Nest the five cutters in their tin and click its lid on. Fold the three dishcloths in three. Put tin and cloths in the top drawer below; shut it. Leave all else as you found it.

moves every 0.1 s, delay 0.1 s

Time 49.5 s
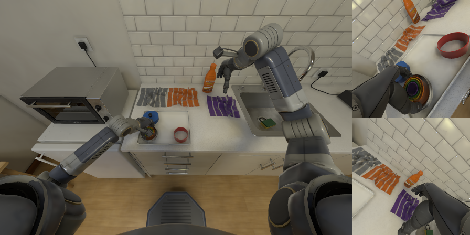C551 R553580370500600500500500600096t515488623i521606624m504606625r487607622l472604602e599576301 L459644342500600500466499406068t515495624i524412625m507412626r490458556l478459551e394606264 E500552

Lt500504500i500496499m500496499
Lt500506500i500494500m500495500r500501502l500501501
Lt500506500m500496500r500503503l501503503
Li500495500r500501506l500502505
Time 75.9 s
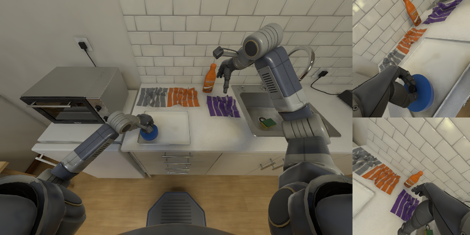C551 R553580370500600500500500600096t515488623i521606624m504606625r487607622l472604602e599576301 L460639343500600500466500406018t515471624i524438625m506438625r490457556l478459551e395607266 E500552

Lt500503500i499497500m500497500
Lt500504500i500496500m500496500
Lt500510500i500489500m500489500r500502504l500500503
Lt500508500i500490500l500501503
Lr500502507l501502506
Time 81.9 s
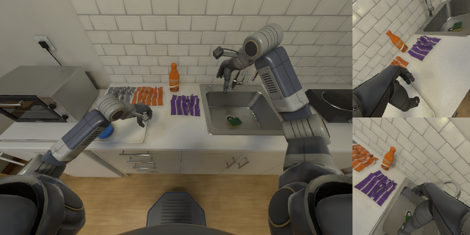C551 R553580370500600500500500600096t515488623i521606624m504606625r487607622l472604602e599576301 L460620343500600500466500406042t515482624i524425625m506425625r490460566l478461559e393598275 E500552

Ri502500500m502500500r502438465l506442491
Rr503453448l507442463
Rr502480458l505469455
Rr501497481l501493468
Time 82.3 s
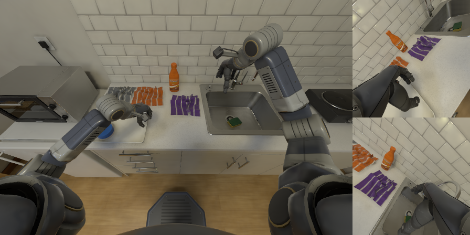C551 R553580370500600500500500600096t515488623i523606624m506606625r490540579l479539582e599576301 L460620343500600500466500406042t515482624i524425625m506425625r490460566l478461559e392598275 E500552

Rl500500490
Rt500502501i500496501m500498500r500501496l500500495 Lt500497500i500502500m500502500
R499503500500498500500t500511501i500486501m500489500 L503501502500501500500t500495500i500505500m500505500
R498509500500495500500t500511501i501486501m500488500 L506502505500503500500t500495500
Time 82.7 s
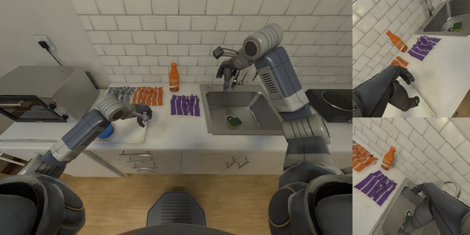C551 R553580370500600500499500600096t515489623i523603625m506605625r490540568l479538561e599576301 L460620344500600500465500406039t515480624i524426625m506426625r490460566l478461559e392598275 E500552

R496516502500492500500t500513500i501489500m500488500 L509504511500505500500t500498500i500501500m500501500
R493522504500489500500t500512500i500489500m500488500 L513507516500507500500t501490498i499504499m500504499r500500499l501500499
R492526504500487500500t500513500i500489500m500488500 L516508518500508500500t500498500i500501500m500501500r499500500l501500500
R492527504501486500500t500514500i500489500m500488500 L516508518501508500500t501491498i500505499m500505499r500500498l500500499
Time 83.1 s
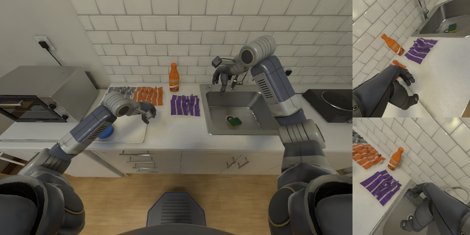C551 R551589372500600499485501599065t515506624i524585626m506588625r490540566l478539560e599581299 L465622350500600499457499410027t515473624i523431625m506431625r490460566l479461559e395597280 E500552

R492526504501486500500t500512500i500488500m500488500 L515507518501508500500t499504501i500499501m500499501r500500501l500500501
R492526504500487500500t500510500i500493500m500488500 L515507517500508500500r500500501
R493526504500487501500t500508500i500494500m500495500e498511495 L515507518500508499500i500498501
R492526504500487501500t500502500i500496500m500495500 L516508518501508499500t500502500
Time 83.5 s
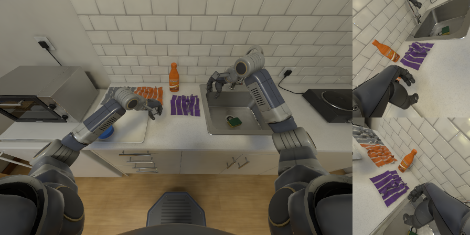C551 R547601374500600500465500593037t515520624i524573626m506573625r490540566l478539560e597588296 L472626358500600499446499416029t515475624i523431626m506431626r490460566l479461560e399596287 E500552

R493526504500487500500t500503500i500497500 L516508518501508500500
R492526504501486500500t500504499i500496499m500496499r500500499 L515508518501508500500e513492518
R492526504501486500500t500501500i500500499m500499500r500499500 L515507518500508500500
R492526504500487500500i500501500 L515507518500509500500
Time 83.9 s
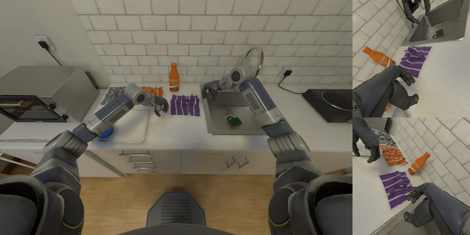C551 R544613376500600500446500584028t515525624i524568625m506569625r490540566l478539560e596593295 L479630367500600500436500423030t515476624i523431626m506430626r490460566l479461560e405594295 E500552

R492526504500487500500t500499500 L516507518501509499500
R492526504501487500500 L515508518501508499500
R492526504501488500500r500501500 L515509517500507500500
R493526504500489500500 L515509516500506500500
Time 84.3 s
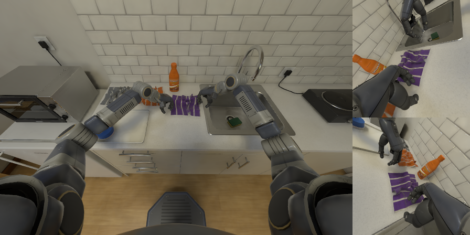C551 R540625379500600500430500571030t515524624i524570625m506570625r490540566l478539560e592597295 L486634375500600499426500433030t515476624i523431626m506430626r490460566l479461560e412591302 E500552

R493527503500491500500e492503504 L513512514501505500500
R494527503500494501500e492503503 L511516512501504500500
R494527503 L510518510
R495527504 L510519509
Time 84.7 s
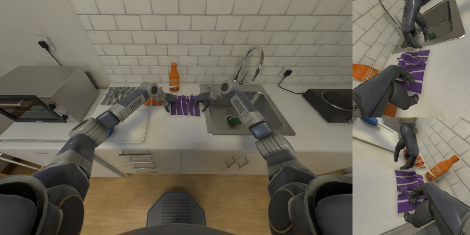C551 R537638381500600500422500562030t515524624i524570625m506570625r490540566l478539560e588599296 L492640382500600499421500438030t515476624i523431626m506430626r490460566l479461560e421591306 E500552

R496522503 L507517506
R497514501501500499500 L505511504
R498507499 L503505501
R499502499 L501501499
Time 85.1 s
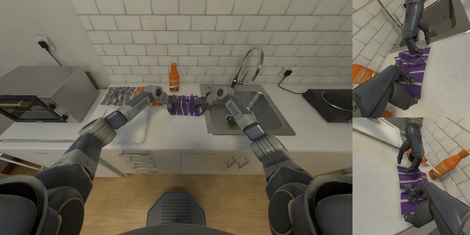C551 R536646382500600500422500562030t515524624i524570625m506570625r490540566l478539560e585601296 L495647385500600500422500438030t515476624i523431626m506430626r490460566l479461560e427592308 E500552

hold
hold
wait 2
R500498498
L500498498
